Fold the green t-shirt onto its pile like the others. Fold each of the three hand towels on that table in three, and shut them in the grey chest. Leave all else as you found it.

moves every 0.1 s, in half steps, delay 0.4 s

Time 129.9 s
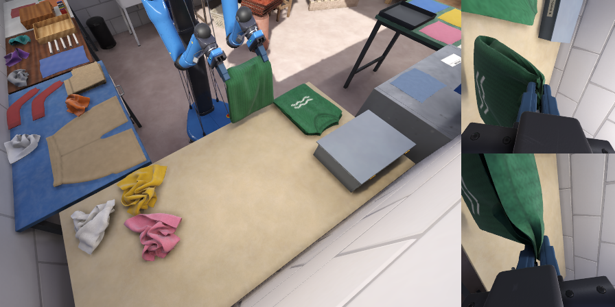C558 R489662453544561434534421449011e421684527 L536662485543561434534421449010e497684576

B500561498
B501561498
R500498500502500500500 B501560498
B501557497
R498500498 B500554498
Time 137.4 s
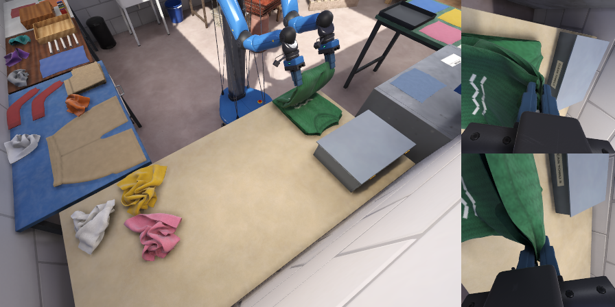C558 R576685465531582451543442431011e510671548 L624685495530582451544443430010e584670593

R488500521 L486500521 B513500500
R486500523 L486500523 B514500500
R484500525 L486498525 B514500500
R484498525 L484500527 B514500500
R484500527 L484500527 B515500500
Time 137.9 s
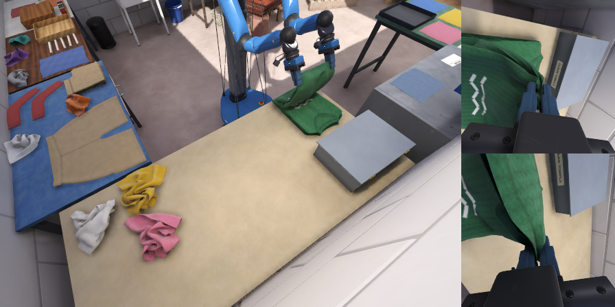C558 R576685465531582451544443431011e511674546 L624685496530582452544443430010e585674592

R484500527 L484500527 B515500500
R482500527 L484500527 B516500500
R482500527 L482500527 B516500500
R482500527 L482498527 B517500500
R482498527 L482500529 B517500500
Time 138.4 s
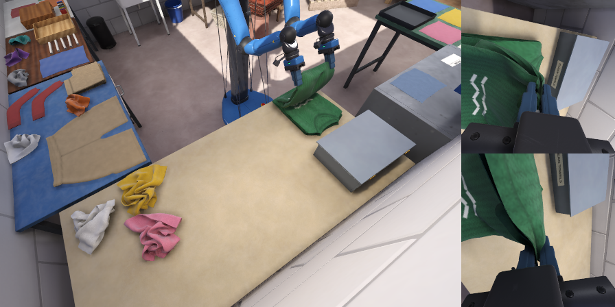C558 R576685466531582451544443431011e511678544 L624685496530582451543443431010e586677590

R480498530 L482500529 B517500500
R482500529 L482500529 B516500500
R482500531 L480498532 B517500500
R482498531 L480498532 B517500500
R482500529 L482500529 B517500500
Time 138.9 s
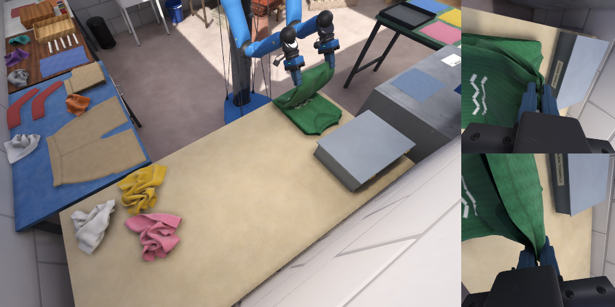C558 R576685466531582451544443431011e512681542 L624685496530582451544443431010e588681589

R482500527 L484500527 B517500500
R480500528 L482500529 B517500500
R482500527 L482500527 B516500500
R482500529 L482500527 B516500500
R482498529 L484498527 B515500500
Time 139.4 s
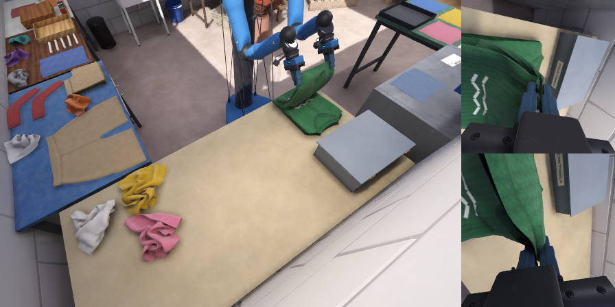C558 R576685466531582451544443431011e512684540 L624685496530582451544443431010e591683587

R484498525 L484498527 B515500500
R484500525 L484500525 B514500500
R486500523 L486500525 B514500500
R486500523 L488500523 B513500500
R486498523 L486498523 B513500500
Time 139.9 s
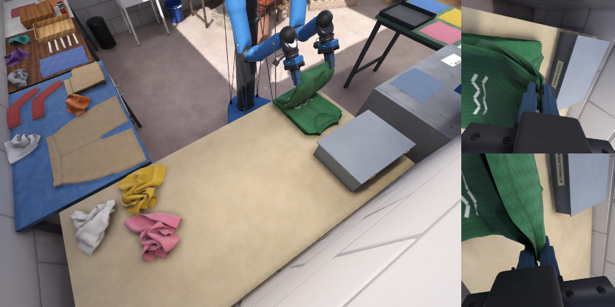C558 R576685466531582451544443431011e512686538 L624685496530582451544443431010e593686586

R488498521 L486498521 B512500500
R487500519 L487500519 B511500500
R489500517 L489500519 B510500500
R489500517 L491500517 B509500500
R489498515 L491498515 B509500500
